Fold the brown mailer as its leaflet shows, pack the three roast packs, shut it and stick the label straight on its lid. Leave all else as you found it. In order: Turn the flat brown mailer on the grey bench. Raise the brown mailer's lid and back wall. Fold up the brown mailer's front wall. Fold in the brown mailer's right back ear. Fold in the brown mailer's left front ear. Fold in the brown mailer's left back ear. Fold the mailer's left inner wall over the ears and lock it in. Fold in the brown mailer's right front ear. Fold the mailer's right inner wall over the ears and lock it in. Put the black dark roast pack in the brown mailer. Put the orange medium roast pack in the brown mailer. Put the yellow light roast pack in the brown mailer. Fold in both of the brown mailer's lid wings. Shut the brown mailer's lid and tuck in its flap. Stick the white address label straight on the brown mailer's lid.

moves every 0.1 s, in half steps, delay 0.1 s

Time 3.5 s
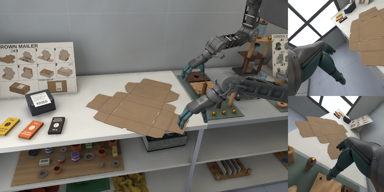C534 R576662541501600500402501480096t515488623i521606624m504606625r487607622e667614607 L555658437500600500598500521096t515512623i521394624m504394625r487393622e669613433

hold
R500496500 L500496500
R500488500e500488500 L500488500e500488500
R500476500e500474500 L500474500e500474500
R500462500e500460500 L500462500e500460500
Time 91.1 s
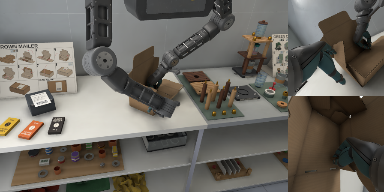C534 R522687545506595531412520458000t512537624i520550624m504548623r489545620e608584569 L504671493470579553546561435096t515512623i521403626m504394625r487393621e461592435

Rr500497498
Li500498499
Li501497499
hold
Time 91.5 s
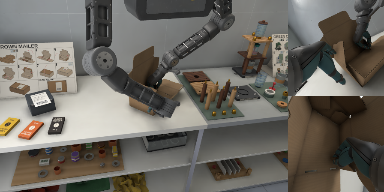C534 R522687545506595531412520458000t512537624i520550624m504548623r489545620e608584569 L504671493470579553546561435096t515512623i520402626m504394625r487393621e461592435

hold
Rr501496497
hold
Li501500500
Rr500497498
hold
hold
Li501501500
hold
hold
Li500502501
Li500503501
hold
Li501504501
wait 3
Li501502500
Rt502529487m501493496 Li501501500
Li501500500
hold
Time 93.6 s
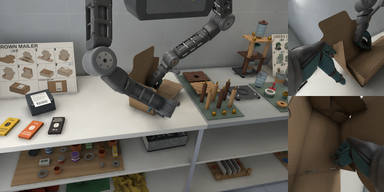C534 R522687545506595531412520458000t511537624i520550624m503548623r488546619e608584569 L504671493470579553546561435096t515512623i521403626m504394625r487393621e461592435

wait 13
R502504500
R502502500500500500500 L498500500
R502502502 L485500505500508502500
R502502502500502500500 L467500508500514502500
R501502504t502528488m502492496r501496498 L445502513500522500500i500499500e419494501
R500502502500504498500 L434502517498528500500e399488505
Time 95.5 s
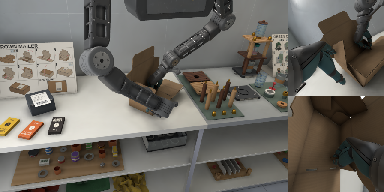C534 R523687546506595531411520458000t511537624i520550624m503548623r488546619e608584569 L501671494472579555542561433096t515512623i521403626m504394625r487393621e456592435

R500502500500506498500 L424502521500532500500
R499502496m500495497r500497498 L423500523500532500500
R503502491500504500500 L425500525500532500500
R502502489500504500500 L432500528500530500500i500499499
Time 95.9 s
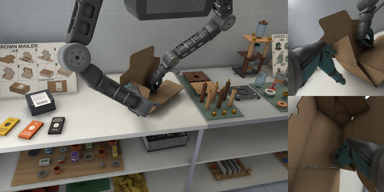C534 R522687546508595531410520461000t511537624i520550624m505549623r489546619e609584568 L487671498484579559527561426096t515512623i521402626m504394625r487393621e436588436

R500502490498504500500r501495498 L445500521500526500500
R500502490 L458500517500520500500i500499500
R501508494500502498500 L477500510i501499500
R501514496 L492502503
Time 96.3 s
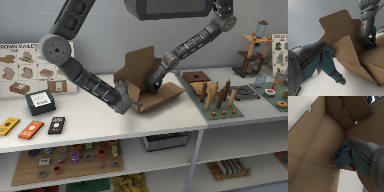C534 R523687544508595530409520463000t511537624i520550624m505549623r488546620e609585566 L475671503496579561512561422096t515512623i521401626m504394625r488393621e419582439

R502524498 Li501501500
R504532499
R506538499t507531486i500489495m500496499r500502501
R506538499
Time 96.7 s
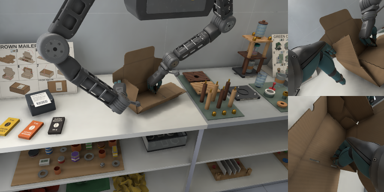C534 R522689544509595531409520463000t511536624i520549623m505547622r489544619e608586565 L475671504496579561512561422096t515512623i521401626m504394625r488393621e420583439

R506530499 Li500502501
hold
Li500502500
Li500502500
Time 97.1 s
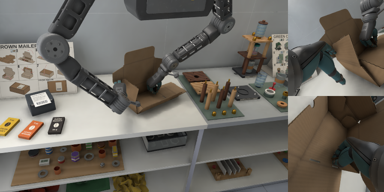C534 R522691544509595531409520463000t513534625i521547622m505546622r489546620e607587564 L475672504496579561512561422096t515512623i521404626m504394625r488393621e420583439

hold
Li500502501
hold
L499498496
Li501499499
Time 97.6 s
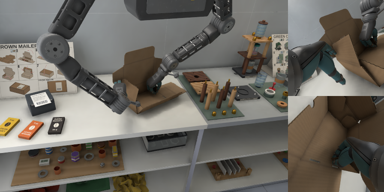C534 R522691544509595530409520464000t513534625i521547622m505546622r489546620e607587564 L475671504496579561512561422096t515512623i520405627m504394625r488393621e420583439

Li501497499
hold
Li500497499
hold
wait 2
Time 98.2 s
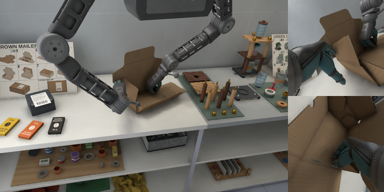C534 R522691544509595530409520464000t513534625i521547622m505546622r489546620e607587564 L475671503496579561512561422096t515512623i521402626m504394625r488393621e420583439

Li501500500
Li501501501
hold
Li500502501
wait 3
L512502474496492499500i501499499
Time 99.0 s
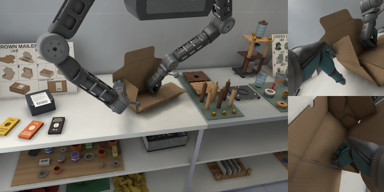C534 R522691544509595530409520464000t513534625i521547622m505546622r489546620e607587564 L475671504496579561512561422096t515512623i521404627m504394625r488393621e420583439

L524500451494480499500
L540496436494470499500i501498499e556514470
L547490443498464500500e572518472
L555490452500462502500i500500501e587522475
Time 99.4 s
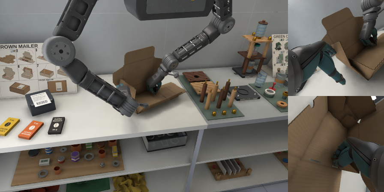C534 R521691544509595530409520464000t513534625i521547622m505546622r489546620e607587564 L480671495488581557525558423096t515512623i521402626m504394625r488393621e426584435

L560494461502464502500i500501501
L560498482505470503500i500502501
L560500498507478503500i500502500
L555502513504484501500i500501500
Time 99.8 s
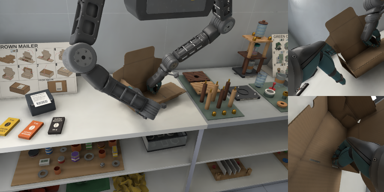C534 R522691544509595530409520464000t513534625i521547622m505546622r489546620e607587564 L491670489473579555541561432096t515512623i521403627m504394625r488393621e444588432

L550504520502490502500
L540506522498494500500i501501500
L532506521496496499500i501501500
L521506517
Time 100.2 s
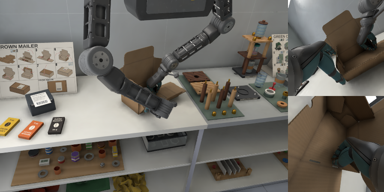C534 R522691544509595530409520463000t513534625i521547622m505546622r489546620e607587564 L500671492469579553546562436096t515512623i520404626m504394625r488393621e457592434

L516506511
L507504505500500500500i502501501
L504502501
Li503501500
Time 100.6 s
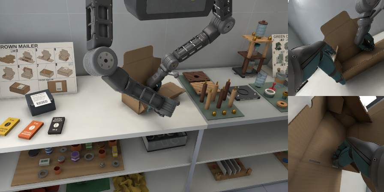C534 R522691544509595530409520463000t513534625i521546622m505546622r489546620e607587564 L503672494468579553547561436096t515512623i519404627m504394625r488393621e461593435

Li503498499
Li503497499
Li502500500
Li502502501
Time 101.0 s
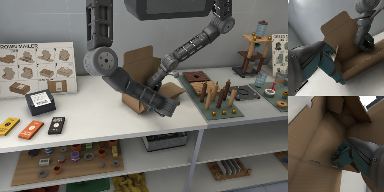C534 R522691544509595530409520463000t513534625i521546622m505546622r489546620e607587564 L503672494469579553547561436096t515512623i521402626m504394625r488393621e462593436

hold
Li502503501
Li502501500
Li502500500
Li501501500
Li501502501
hold
Lt500489502i501505501m500506500r500507500
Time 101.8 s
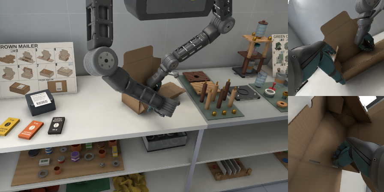C534 R522691544509595530409520463000t513534625i521546622m505546622r489546620e607587564 L503672494469579553547561436096t515512623i521402626m504394625r488393621e462593436

L499504504507502503500t500483502i500509500m500512500r500513500
L498506512513500508500t500484501i500508499m500512500r500512500
L493504517t500502500i500508499m500512500r500512500e501512520
L487498520502502502500i501509500m500512500r500511500e484508511
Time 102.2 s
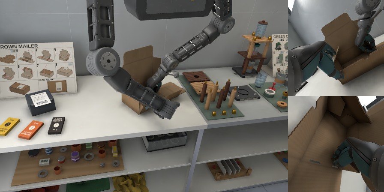C534 R522691544509595530409520463000t513534625i521546622m505546622r489546620e607587564 L503672496466575557545566440076t515498625i520407626m504406625r488406621e463594437

L481496519500504500500t501491500i501499500m500499500r500503500
L481498517502504502500t501483500m500496500
L484500515505502503500t500484500
L488500512504504501500t500492500i501502500m500500499r500501500
